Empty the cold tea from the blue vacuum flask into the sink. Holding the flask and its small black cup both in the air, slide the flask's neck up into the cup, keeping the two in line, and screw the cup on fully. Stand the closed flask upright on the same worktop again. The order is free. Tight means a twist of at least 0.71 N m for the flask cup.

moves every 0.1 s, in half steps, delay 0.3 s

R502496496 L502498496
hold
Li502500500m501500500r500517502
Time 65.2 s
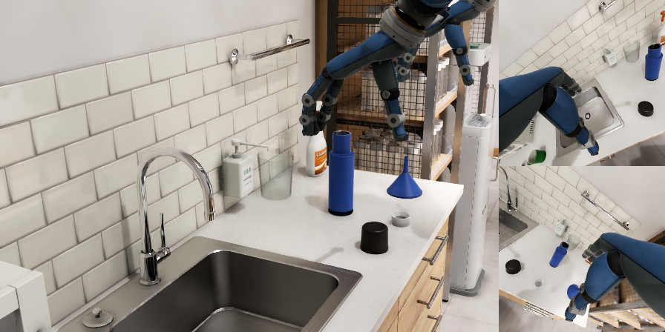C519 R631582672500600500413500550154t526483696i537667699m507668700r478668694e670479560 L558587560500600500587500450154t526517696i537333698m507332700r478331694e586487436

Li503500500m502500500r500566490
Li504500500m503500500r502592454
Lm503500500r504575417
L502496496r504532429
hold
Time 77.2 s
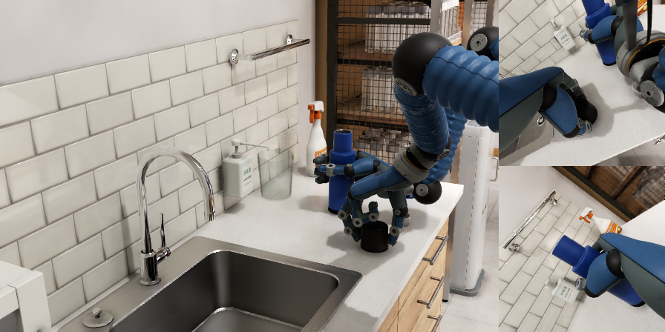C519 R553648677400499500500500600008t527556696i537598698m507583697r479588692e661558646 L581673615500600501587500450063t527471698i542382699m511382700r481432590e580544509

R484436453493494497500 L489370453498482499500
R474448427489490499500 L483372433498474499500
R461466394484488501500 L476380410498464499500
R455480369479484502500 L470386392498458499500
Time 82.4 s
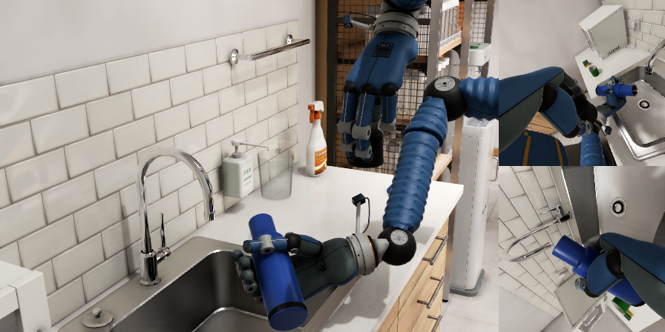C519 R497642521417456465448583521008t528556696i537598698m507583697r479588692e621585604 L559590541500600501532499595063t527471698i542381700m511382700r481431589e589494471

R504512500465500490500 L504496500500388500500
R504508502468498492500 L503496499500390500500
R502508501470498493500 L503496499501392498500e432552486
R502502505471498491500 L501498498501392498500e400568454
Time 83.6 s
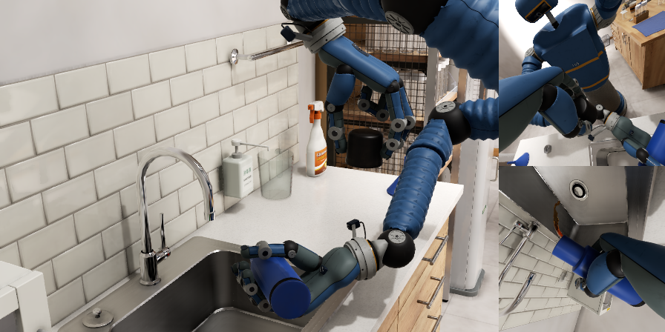C519 R497647524412454490458587475008t528556696i537598698m507583697r479588692e628601611 L559591541497600498401497512063t527471698i542381700m511382700r481431589e562514454

R500488515468498492500 L503492499506386496500e448578344
R500484520464498492500 L504490500509386495500e472552351
R498480523460498491500 L504490502508386497500e502514362
R497480530457500489500e526528525 L506490501508386497500
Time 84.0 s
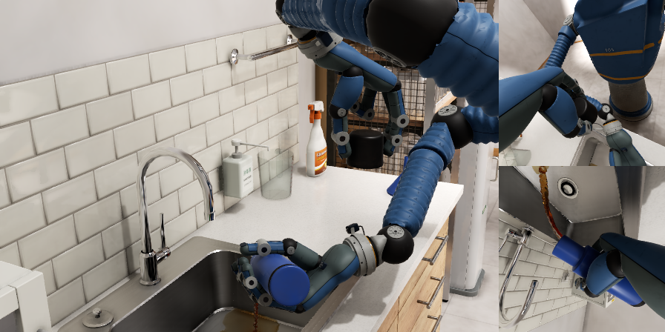C519 R496646526410457498461583460008t528556696i537598698m507583697r479588692e630604614 L558591541498600497415497447063t527471698i542381700m511382700r481431589e553521431

R497478530456500491500e527530523 L506492501507388499500
R497476530456500491500t501514496e526530521 L506492501507394499500
R498480528459500492500e525530518 L506492501506404501500
R499484522468500492500e520526514 L506492501505426503500e582408476
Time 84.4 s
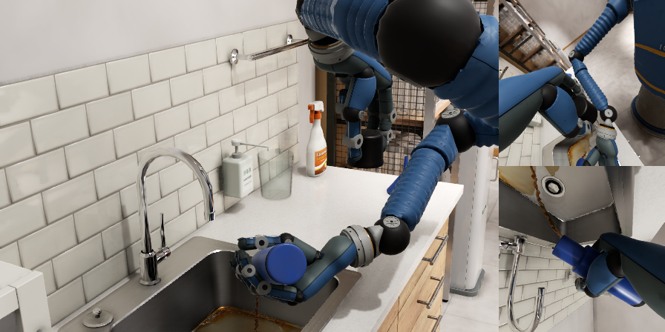C519 R495644530408461506465575444008t528556696i537598698m507583697r479588692e635608619 L558591541500600497455498411063t527471698i542381700m511382700r481431589e556519411

R499486517477500494500e514520508 L506494501504446502500e585404502
Re506514501 L504494500503468503500
R502492505492500498500e501508498
Re499504497 Le517482512
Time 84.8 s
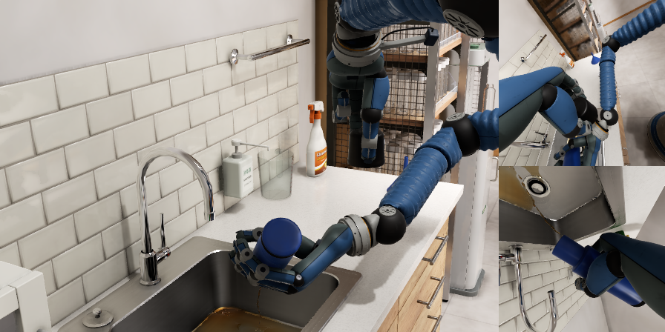C519 R495642534407467513468565431008t528557696i537598698m507583697r479588692e639612622 L559591541501600499498499400063t527471698i542381700m511382700r481431589e570503405

Re497502497
Re497500497
Re497500497
Re497500497
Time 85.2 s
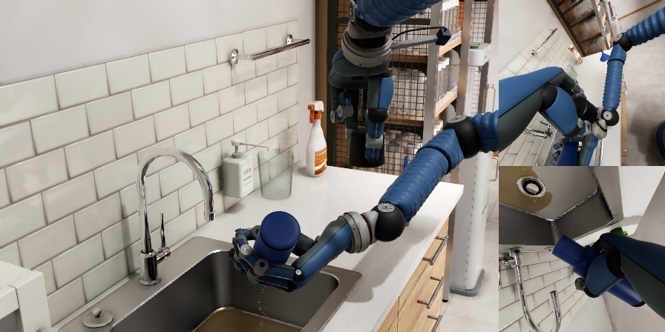C519 R494642535406468514468563429008t528557696i537598698m507583697r479588692e639613622 L559591541500600500506500400063t527471698i542381700m511382700r481431589e576497405

Re497500497 L504496500
Re495498496
hold
hold
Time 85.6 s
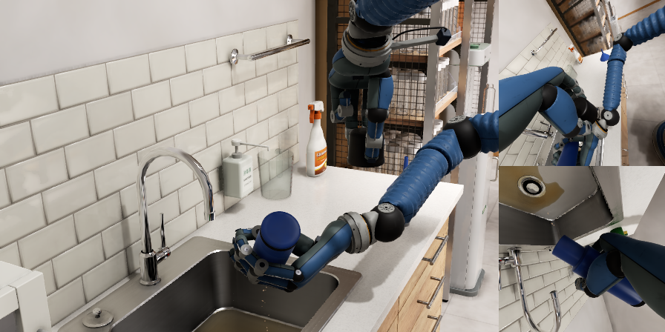C519 R494642535407467514468563429008t528557696i537598698m507583697r479588692e639613622 L559591541500600500505500400063t527471698i542381700m511382700r481431589e576497405

hold
hold
Lt500476496i498513498
hold
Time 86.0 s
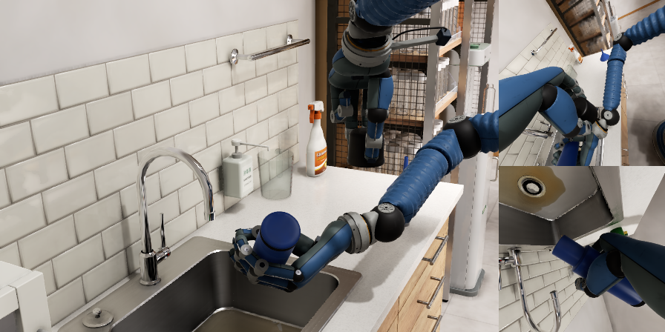C519 R494642535407467514468563429008t528557696i537598698m507583697r479588692e639613622 L559591541500600500505500400063t527471698i542381700m511382700r481431589e576497405

Rt500513497r500498499
hold
hold
hold
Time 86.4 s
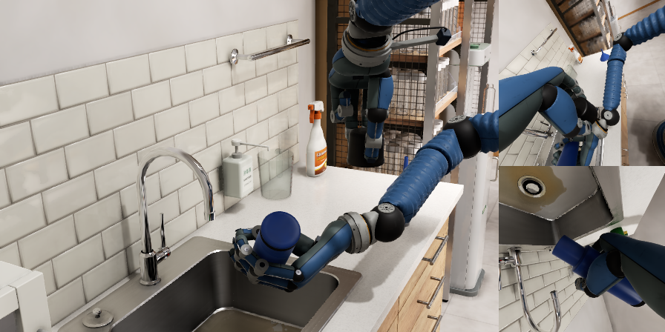C519 R494642535407467514468563429008t528556696i537598698m507583697r479588692e639613622 L559591541500600500505500400063t526471698i542382700m511382700r481431589e576497405

hold
hold
hold
hold
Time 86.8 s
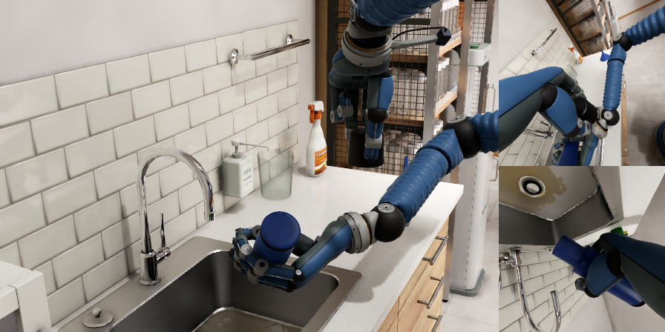C519 R494642535407467514468563429008t528556696i537598698m507583697r479587692e639613622 L559591541500600500505500400063t526471698i542382700m511382700r481431589e576497405

hold
R504498495506500501500e493496492
R505502489516500503500e486490487
R507508479532500506500e473478477
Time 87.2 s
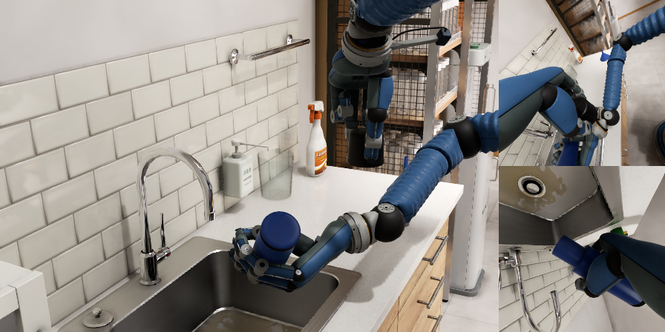C519 R494642535407467514468563429008t528556696i537598698m507583697r479587692e639613622 L559591541500600500505500400063t526471698i542382700m511382700r481431589e576497405

R508514468548500511500e461468465
R509518460562500513500e452456456
R511520457574500516500e445448446
R511516461580500517500e444440444
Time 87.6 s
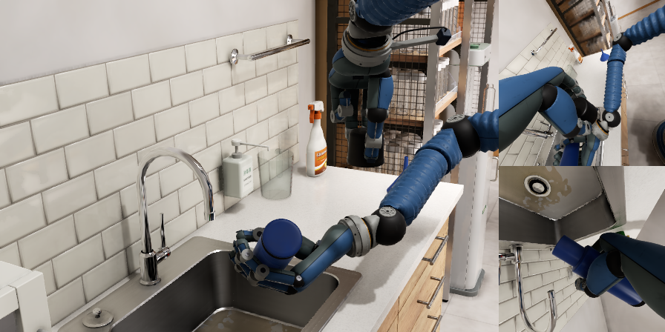C519 R495643531408461507465573441008t528556696i537598698m507583697r479587692e637610620 L559591541500600500505500400063t526471698i542382700m511382700r481431589e576497405

R511510467583500516500e445436442
R509498476581502515500e450426446
R509488484582502513500e454422448
R516476494582504513500e458412452
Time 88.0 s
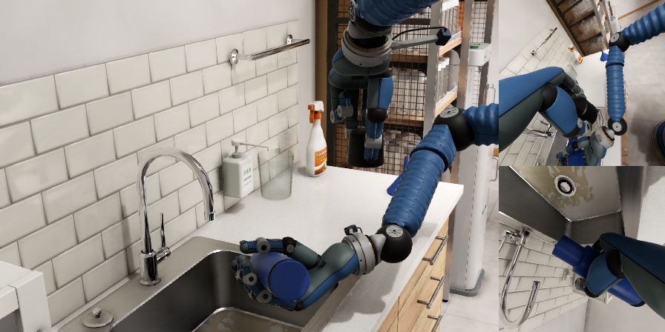C519 R497646525412453491457585471008t527556696i537598698m507583697r478587692e629603613 L559591541500600500505500400063t526471698i542382700m511382700r481431589e576497405

R525472503581504511500e468408463 Lt502475495
R547472513582506509500e476408471
R567476522580510508500e479408473
R589480528580514508500e483416470
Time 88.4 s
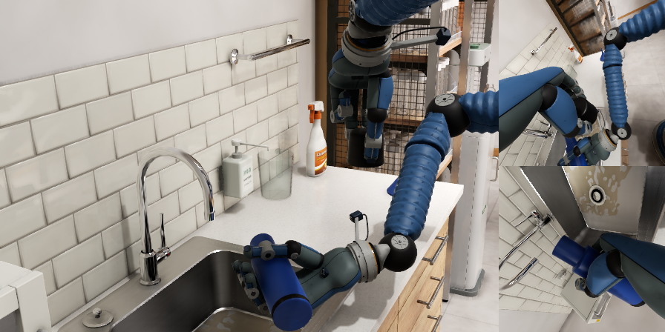C519 R499645522416454471449586510008t527556696i537598698m507583697r478588692e623590606 L559591541500600500505500400063t526471698i542382700m511382700r481431589e576497406

R602484532580516508500e484426468 Le489510506
R608486532580516508500e486436463
R610488533578516507500e485444456 L504500500
R610490533577516509500 L504504500
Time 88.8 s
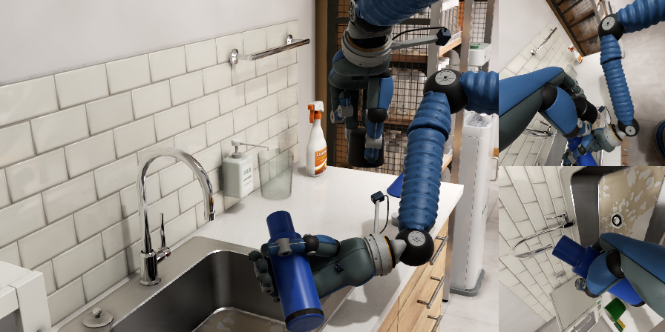C519 R510643525416467457448571547008t527556696i537598698m507583697r478588692e621575603 L559590541500600500505500400063t526471698i542382700m511382700r481431589e576496406

R611486531577516509500 L504508502
R609486530576516511500 L504518502
R606488527575516510500 L504526502
R593488523564514510500 L503530499
